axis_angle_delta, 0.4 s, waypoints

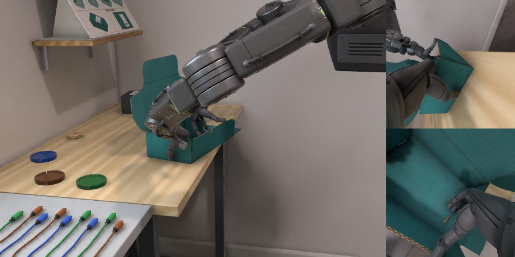R 500 -140 808, -54 7 -84, 83 -11 -55, 81, tips 13 -31 88, 18 62 106, 3 62 106, -11 62 102, -24 53 91. L 532 56 801, 38 -26 -89, 23 96 -18, 22, tips 12 -23 104, 17 -57 106, 4 -57 106, -11 -53 102, -23 -54 91. Base. Camera 20 1153 1221, 37 -89 -28, -93 -38 -3

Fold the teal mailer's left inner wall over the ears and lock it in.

right position: -0.4 0.0 -0.6; rotation: 0.22 0.98 0.02 1.6; gripper: 7.7; thumb: 0.0 0.3 0.2; index: 0.0 0.0 0.0; middle: 0.0 0.0 0.0; ring: 0.0 -0.1 0.0; little: 0.0 0.0 0.0
left position: 0.1 0.1 -0.7; rotation: -0.14 -0.98 -0.12 0.6; gripper: 2.0; thumb: 0.0 -0.1 0.1; index: 0.0 0.1 0.0; middle: 0.0 0.0 0.0; ring: 0.0 0.1 0.0; little: 0.0 0.0 0.0
base: 0.0 0.0 0.0
